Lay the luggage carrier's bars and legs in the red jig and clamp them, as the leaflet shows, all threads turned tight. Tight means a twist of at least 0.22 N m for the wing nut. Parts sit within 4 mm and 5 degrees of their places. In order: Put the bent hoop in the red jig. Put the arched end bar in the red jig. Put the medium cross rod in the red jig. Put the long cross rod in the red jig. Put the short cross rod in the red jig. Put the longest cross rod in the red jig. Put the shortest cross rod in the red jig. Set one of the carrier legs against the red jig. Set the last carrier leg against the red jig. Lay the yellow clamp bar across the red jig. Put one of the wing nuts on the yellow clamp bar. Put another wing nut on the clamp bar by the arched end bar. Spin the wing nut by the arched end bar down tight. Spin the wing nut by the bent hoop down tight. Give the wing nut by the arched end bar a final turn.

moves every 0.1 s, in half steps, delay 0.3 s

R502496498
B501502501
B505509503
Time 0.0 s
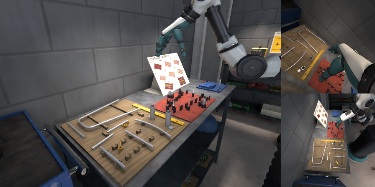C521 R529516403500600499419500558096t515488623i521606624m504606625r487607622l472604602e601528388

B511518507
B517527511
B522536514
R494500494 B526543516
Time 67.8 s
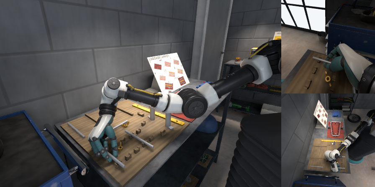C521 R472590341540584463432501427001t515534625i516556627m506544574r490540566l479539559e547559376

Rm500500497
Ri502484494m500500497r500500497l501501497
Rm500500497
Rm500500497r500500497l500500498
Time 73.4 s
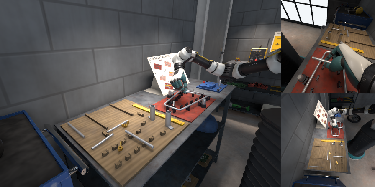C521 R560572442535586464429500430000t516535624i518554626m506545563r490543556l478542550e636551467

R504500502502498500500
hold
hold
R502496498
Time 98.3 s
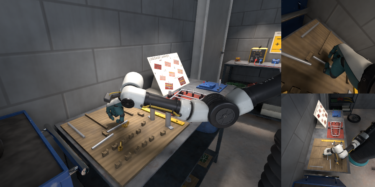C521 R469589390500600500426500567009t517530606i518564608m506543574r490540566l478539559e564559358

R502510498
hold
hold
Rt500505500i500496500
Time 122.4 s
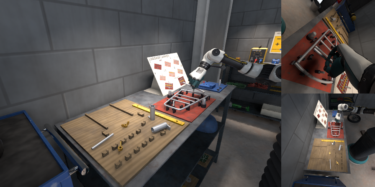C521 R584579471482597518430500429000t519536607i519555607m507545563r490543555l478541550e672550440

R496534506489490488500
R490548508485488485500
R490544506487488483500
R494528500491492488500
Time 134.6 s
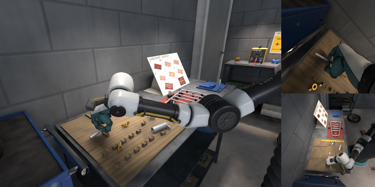C521 R460584366500600499419500559000t517536605i519555607m507545563r490542556l478542551e558555348

B482485498
B474478497
B468472497
R506496504500500500500 B464469496
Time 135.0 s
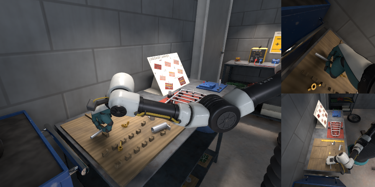C521 R461584368500600500419500559000t517536605i519555607m507545563r490542556l478542551e559555349

B464469496
B466472497
B473477497
B480483498
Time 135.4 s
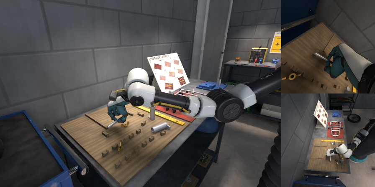C521 R474583384500600500420500560000t517536605i519555607m507545563r490542556l478542551e570556363

B490492499
hold
hold
hold
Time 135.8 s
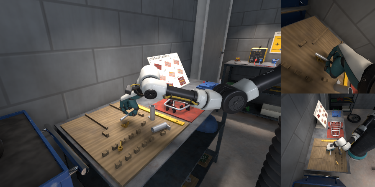C521 R483583395500600500420500560000t517536605i519555607m507545563r490542556l478542551e580555374

hold
hold
hold
Rt501505499i501494496r500501499
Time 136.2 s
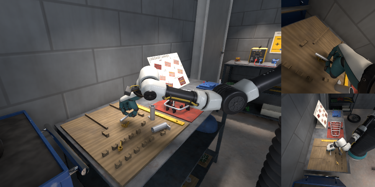C521 R483584394500600500420500560000t517536605i519555607m507545563r490542556l478542551e581555375

hold
hold
hold
R507490488500486500500
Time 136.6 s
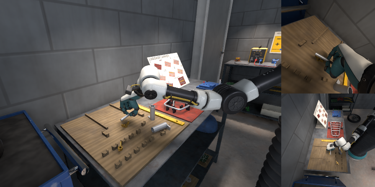C521 R484584395500600500420500560000t517535606i519555607m507545563r490543556l478542551e581555375

R509486478500470500500
R511484471500460500500
R511484471500460500500
R513484471500460500500
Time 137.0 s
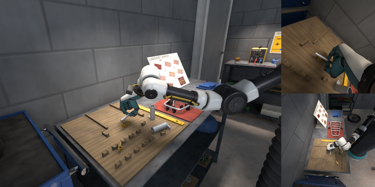C521 R484583394500600500417500556000t518535606i519555607m507545563r490543556l478542551e581556375

R513484471500460500500
R511486471500462500500
R511488471500462500500
R511488469500460500500
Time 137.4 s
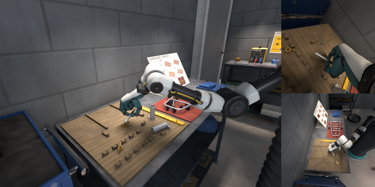C521 R485581389500600500406500535000t518535606i519555607m507545563r490543556l478542551e583560375

R513488471498460500500
R513492471498460500500
R511494471500462500500
R511496471500462500500
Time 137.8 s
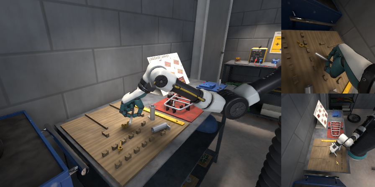C521 R487579383500600501400500505000t518535606i519555607m507545563r490543556l478542551e584561376

R511498471500460500500
R511500471498460500500
R511502471500460500500
R511504471500462500500
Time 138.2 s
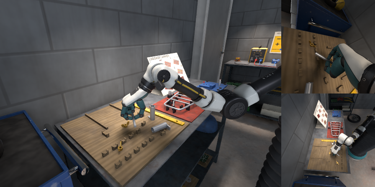C521 R489579377500600500402500479000t518535606i519555607m507545563r490543556l478542551e585562377

R511506469500462502500
R511506469498462502500
R513506471498460500500
R513504473500460500500
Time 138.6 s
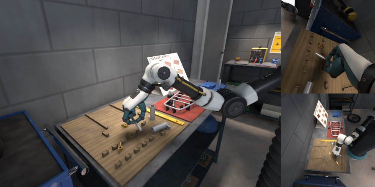C521 R491580372500600501411500454000t518535606i519555607m507545563r490543556l478542551e584561378

R511504473500464500500
R507502480500476500500
hold
R504496498500498500500
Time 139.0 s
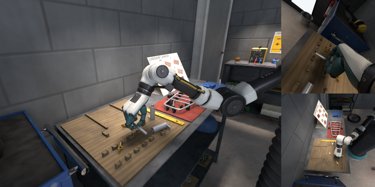C521 R492582367499600500426500432000t518535606i519555607m507545563r490543556l478542551e583560379

hold
hold
R502496498
hold
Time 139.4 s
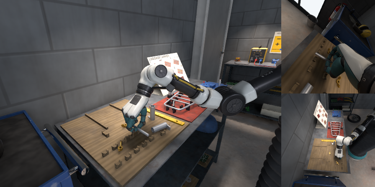C521 R493583365500600500432500427000t518535606i519555607m507545563r490543556l478542551e583559378

R502502498498498498500
R500516500494496494500
R500528500492496490500
R500534500491496488500
R502530500492496492500
R502520500
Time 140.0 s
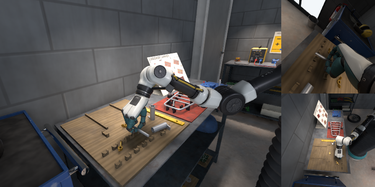C521 R493584365501600498433500426000t518535606i519555607m507545563r490543556l478542551e582558379

R504516498
R502512496
R502510498t500502499i501497498
Rt500499500i500499500
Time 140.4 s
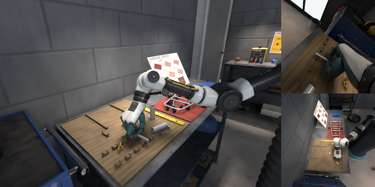C521 R493591365507600493434500424000t518535606i519555607m507545563r490543556l478542551e581556381

Rt500498500i500502500
Rt500496501i499504500
R504496498t500495500i499505500
Rt500497500i499505500m500500501r500499501l500500501
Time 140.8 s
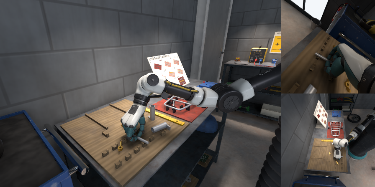C521 R493593365507600493434499424000t517535607i519555607m507545563r490543556l478542551e581556381

Rt500500499i499504500m500499505r500498504
Rm500498507l501498505
Rt500501500m500498508r500499507l500499503
Rm499500506r500499505l501498506
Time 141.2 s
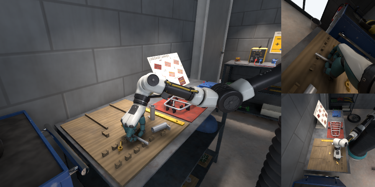C521 R493593365507600493434499425008t517530607i518560607m507545563r490543556l478542551e581557381

Rm499500505r500500504
Rm500500502r500500502l501499504
Rm500500502r500500502
R504492498
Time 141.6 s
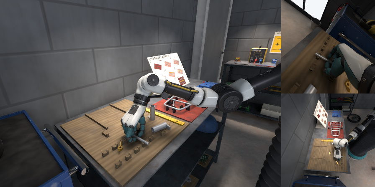C521 R493593365507600493434499424007t517531606i518563607m507543571r490541563l478540556e581557381

R504478498
R502462498
R502448498
R502446500
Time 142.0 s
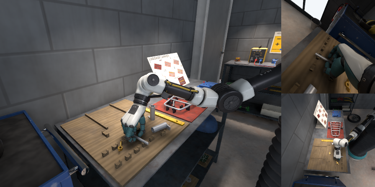C521 R493593365507600493434499424007t517531607i518563608m506543574r490540565l479539559e581557381

R504462500
hold
R504494498
R502496498
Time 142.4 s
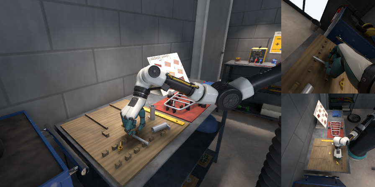C521 R493585365507600493434499425007t517531607i518563608m506543574r490540566l479539559e580554381

hold
Rt500499501i499501502
Rt501493509i498510511
Rt501480516i497525517
Rt499466516i497534514
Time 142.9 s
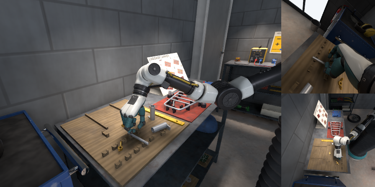C521 R493583365507600493434499424007t517531607i518563608m506543574r490540566l479539559e580554381

Rt499468509i500529506
Rt498475501i501515500
Rt498488498i501508498
hold
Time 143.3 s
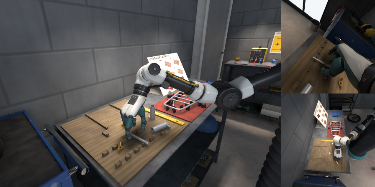C521 R493583365507600493434499424048t518506624i514593626m506543574r490540566l479539559e580554381

hold
hold
R491480512496504492500t500514502i500485502
R479466523491506486500t500517502i500482502
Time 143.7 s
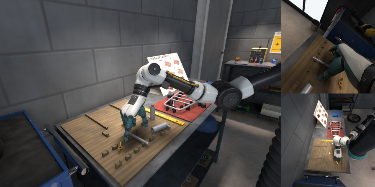C521 R493583365507600493434499424071t516488623i515605624m506543574r490540566l479539559e580554381

R481466523491506488500i500484501
R494484510t499510500i500489500
Rt499509499i500489500
Rt500510499i500488500
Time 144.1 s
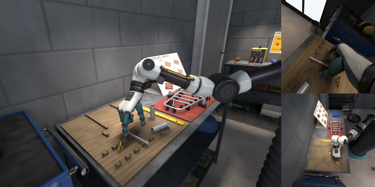C521 R490579368512599489433501426051t516501625i515591626m506543574r490540566l479539559e577546382

Rt500510500i500488500
Rt500510500i500488500
Rt500509500i500492500
Rt500509500i500494500
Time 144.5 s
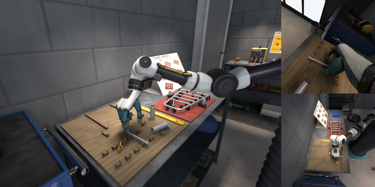C521 R489579369514598488432501427033t515512624i515577626m506543574r490540566l479539559e575542383

Rt500499500
Rt500503499i500493498m500500499r500500499l500500499
Rt500504500i500498500m500501500r500500501l501500500
Rt500505500l500500501
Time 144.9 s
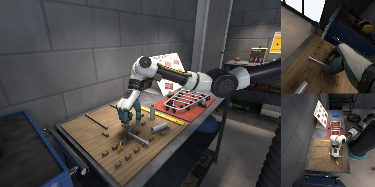C521 R489579369514598488432501427019t515522624i515568626m506543574r490540566l479539559e575542383

Rt500504501m500500501r500500501l500500501
Rt500502499i500497499
Rt500502500i499500500
hold
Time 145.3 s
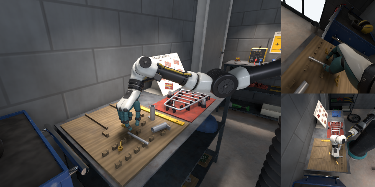C521 R489579369513598488432501427013t515526624i515565626m506544574r490540566l479539560e575542383

R504496498i500502500
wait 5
R506496498
hold
hold
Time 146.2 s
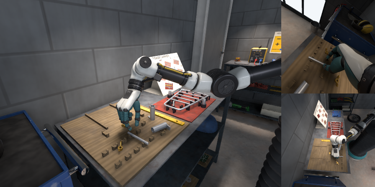C521 R489579369513598488432501427011t515528625i515565625m506543575r490540566l478539560e575542383

hold
R506514498
R506532496500498502500
R508544496
R506540496
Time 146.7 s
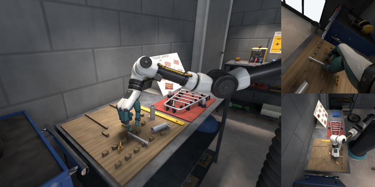C521 R490579369513598488432501427011t515528625i515565625m506543575r490540566l478539560e576542383

R506530498
R504522498
R504510498
hold
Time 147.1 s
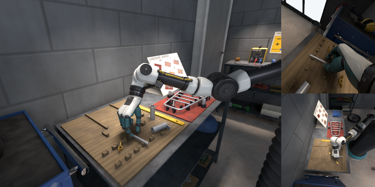C521 R490585368513598488433500426011t515528625i515565625m506543575r490540566l478539560e577546383

hold
Rt500505500i500497500
hold
Rt500505500i500497500
Rt500505500i500496500
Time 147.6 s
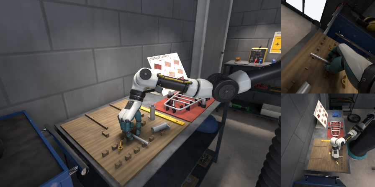C521 R490590368513598488433500426011t515528625i515565625m506543575r490540566l478539560e577546383

Rt500505500
Rt500505500i500496500
Rt499505500i500496500
Rt500501499i500499500
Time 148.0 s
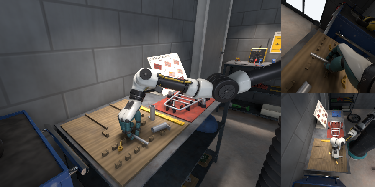C521 R490590368513598488433500426004t515534625i516562625m506543575r490540566l478539560e577547383

Rt501506498i501495499m500500499r500500499l500500499
Rt501511495i502490496m500500497r500500497l501500497
Rt501515495i502486495
Rt501514495i502487495m500500497r500500497l501501497
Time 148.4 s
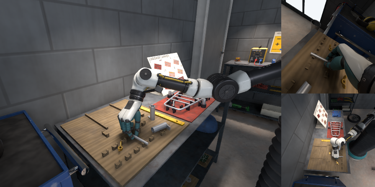C521 R490590368513598488433500426000t515537625i516559626m506543575r490540566l478539560e577546383

Rm500500497r500500497l501501497
Rm500500497
Rm500500497r500500497l500500498
Rm500500497r500500497l500500498
